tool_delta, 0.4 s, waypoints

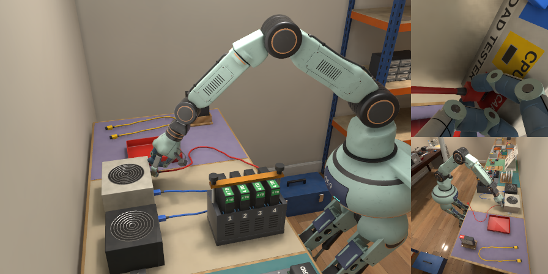R -187 699 1003, -50 87 -5, -86 -50 -14, 26, tips 0 28 102, 15 -9 139, -15 -9 139. Base. Camera 757, -1 49 87, 100 2 0

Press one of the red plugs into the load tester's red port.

R499506503499499500485t500500499i473502484m526502486 B500500500
